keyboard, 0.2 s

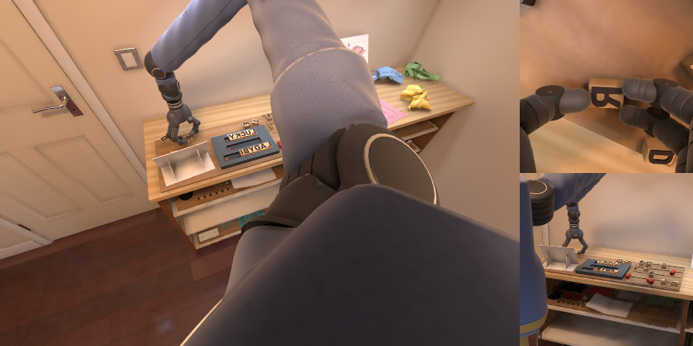R -344 678 756, 0 100 1, -66 0 -75, 28, tips 0 -26 158, 15 24 160, -15 24 160. Base. Head -59 51. Camera 709, 0 78 62, 100 0 0

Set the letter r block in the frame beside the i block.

> d3 r24 s1 q1 x15
